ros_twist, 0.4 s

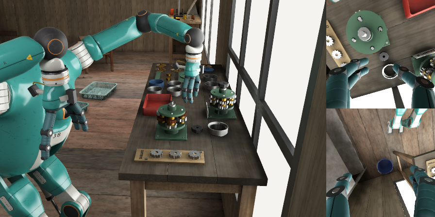R 387 -299 247, 1 1 -100, 0 100 1, 126, tips 0 -75 146, 12 74 147, -12 74 147. L 564 285 166, 1 0 -100, 13 99 0, 54, tips 0 36 145, 12 -35 147, -12 -34 147. Base. Camera 841 -865 633, -30 86 -41, 94 33 1

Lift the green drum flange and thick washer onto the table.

right_twist: {linear: {x: 0.000, y: 0.000, z: 0.000}, angular: {x: 0.00, y: 0.00, z: 0.00}}
right_gripper: {position: 0.126}
right_thumb: {thumb_x: 0.000, thumb_y: 0.000, thumb_z: 0.000}
right_index: {index_x: 0.000, index_y: 0.000, index_z: 0.000}
right_middle: {middle_x: 0.000, middle_y: 0.000, middle_z: 0.000}
left_twist: {linear: {x: -0.148, y: -0.063, z: 0.023}, angular: {x: 0.00, y: 0.00, z: -0.76}}
left_gripper: {position: 0.054}
left_thumb: {thumb_x: 0.000, thumb_y: 0.000, thumb_z: 0.000}
left_index: {index_x: 0.000, index_y: 0.000, index_z: 0.000}
left_middle: {middle_x: 0.000, middle_y: 0.000, middle_z: 0.000}
cmd_vel: {linear: {x: 0.000, y: 0.000}, angular: {z: 0.000}}
